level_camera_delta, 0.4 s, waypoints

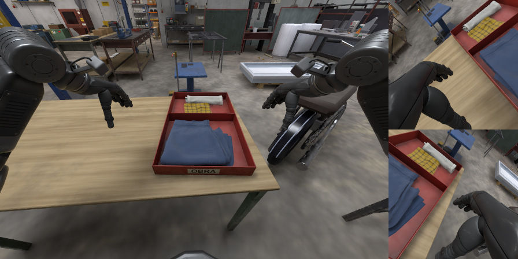R 268 250 353, -9 100 0, -8 -1 100, 96, tips 15 -12 123, 21 104 125, 4 106 125, -13 105 122, -28 102 103. L -248 250 362, 8 100 0, -10 0 -99, 96, tips 15 12 123, 21 -105 124, 3 -106 125, -12 -105 122, -28 -103 103. Base. Camera 1272, 0 67 75, 100 0 0

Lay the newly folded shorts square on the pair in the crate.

R500500501500500500500t500499501i500501500m500501500r500501500l500502499 L500500501500500500500t500501500i500500500m500499500r500499500l500500501 B500500500
